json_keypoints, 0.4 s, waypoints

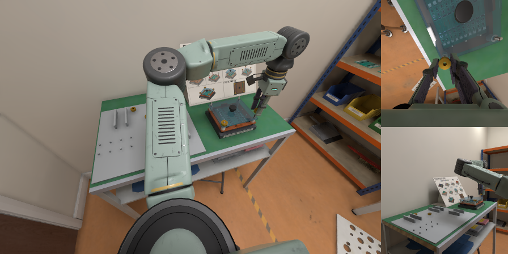R 618 -376 118, 0 0 -100, 97 -26 0, 25. Base. Camera 233 -15 504, 66 -13 -74, -19 -98 0
{"arm": {"points": [617.7, -375.9, 238.3, 596.2, -370.1, 118.3, 639.5, -381.9, 118.3]}, "base": [0.0, 0.0, 0.000]}

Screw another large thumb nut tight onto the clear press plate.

{"arm": {"points": [617.6, -375.7, 236.3, 608.1, -373.3, 116.3, 627.6, -378.7, 116.3]}, "base": [-0.1, 0.3, 0.000]}
